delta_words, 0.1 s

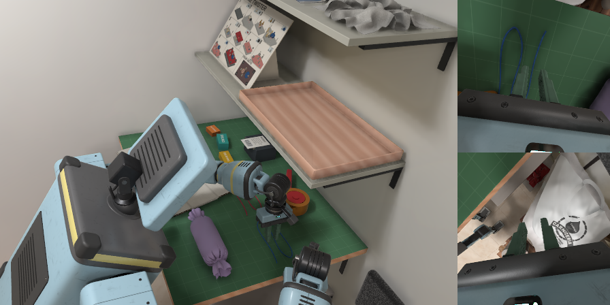R 268 943 660, 3 96 27, 100 -1 -9, 26. L 221 986 908, 5 99 -10, -93 1 -38, 20. Base. Camera 1861, 4 58 82, 100 -7 0

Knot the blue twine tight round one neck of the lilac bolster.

R right 0 tipaway 0 L down 3 tipaway 0 B500500500
